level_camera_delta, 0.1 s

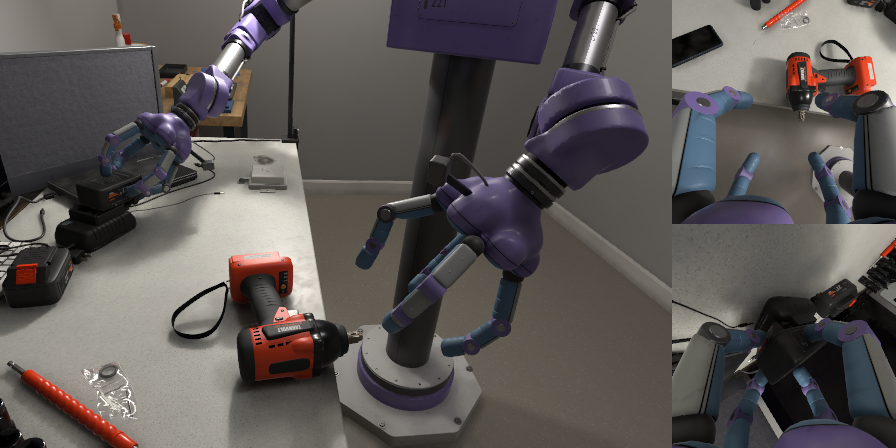R -423 377 852, -54 57 -62, -41 -82 -40, 60, tips 0 -45 177, 51 -2 177, -1 35 177, -38 -2 178. L 112 323 430, -57 82 -3, -73 -49 47, 122, tips 0 71 179, 71 0 179, 0 -71 179, -70 0 179. Camera 466, 3 46 89, 100 -7 0

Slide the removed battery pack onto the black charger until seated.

R494498483499500500485t498529487i464498483m503480491r545489468 L500500500500500500501t500501500i500500500m500500500r500500500
